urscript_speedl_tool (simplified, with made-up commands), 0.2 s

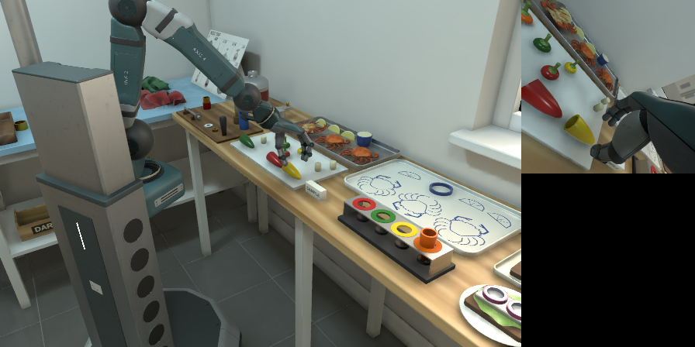R 79 530 1094, 14 97 -19, 93 -6 37, 46, tips 15 16 124, 24 77 126, 7 77 125. Base. Camera 605, -2 46 89, 100 4 0

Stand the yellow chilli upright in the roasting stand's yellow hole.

speedl(in_tool([0.100, -0.013, -0.006, 0.04, -0.13, -0.46]), a=5)
rq_move(132)
set_thumb([0.000, 0.000, 0.000])
set_index([0.000, 0.000, 0.000])
set_middle([0.000, 0.000, 0.000])
set_base([0.000, 0.000, 0.00])
